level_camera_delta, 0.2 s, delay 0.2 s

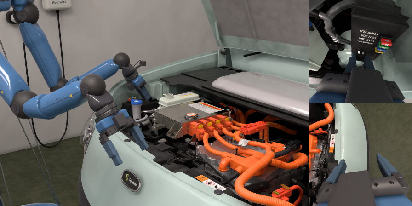R -82 505 1147, 48 82 -31, -69 13 -72, 94. L -58 579 1986, 46 84 29, -54 1 84, 27. Camera 1425, -1 30 96, 100 3 0

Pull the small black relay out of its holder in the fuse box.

R500500500 L500500501500500500519
